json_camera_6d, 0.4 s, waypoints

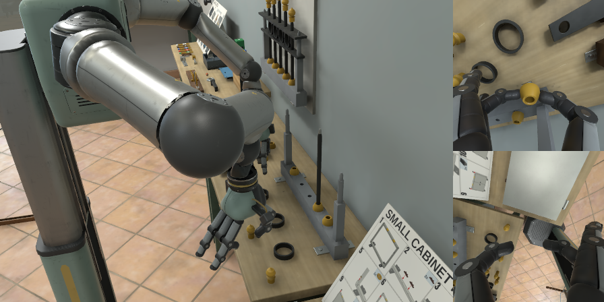R 44 194 934, 8 87 48, -83 32 -45, 44, tips 0 -32 129, 23 96 135, 0 30 131, -23 102 129. L 132 32 1515, 20 90 39, 35 -44 83, 24, tips 0 23 128, 23 -82 143, 0 -18 130, -23 -77 145. Base. Camera 1618, -8 -87 -48
{"right": {"position": [0.044, 0.194, 0.934], "rotation": [0.548, 0.364, -0.753, -0.833, 0.322, -0.450], "gripper": 0.044, "thumb": [0.000, -0.032, 0.129], "index": [0.023, 0.096, 0.135], "middle": [0.000, 0.030, 0.131], "ring": [-0.023, 0.102, 0.129]}, "left": {"position": [0.132, 0.032, 1.515], "rotation": [-0.917, 0.030, 0.398, 0.346, -0.435, 0.831], "gripper": 0.024, "thumb": [0.000, 0.023, 0.128], "index": [0.023, -0.082, 0.143], "middle": [0.000, -0.018, 0.130], "ring": [-0.023, -0.077, 0.145]}, "base": [0.000, 0.000, 0.000]}

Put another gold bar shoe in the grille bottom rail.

{"right": {"position": [0.043, 0.194, 0.934], "rotation": [0.548, 0.364, -0.753, -0.833, 0.321, -0.451], "gripper": 0.044, "thumb": [0.000, -0.032, 0.129], "index": [0.023, 0.100, 0.131], "middle": [0.000, 0.030, 0.131], "ring": [-0.023, 0.102, 0.130]}, "left": {"position": [0.141, 0.075, 1.430], "rotation": [-0.862, -0.036, 0.505, 0.473, -0.413, 0.778], "gripper": 0.010, "thumb": [0.000, 0.018, 0.126], "index": [0.023, -0.078, 0.144], "middle": [0.000, -0.008, 0.125], "ring": [-0.023, -0.077, 0.145]}, "base": [0.000, 0.000, 0.000]}
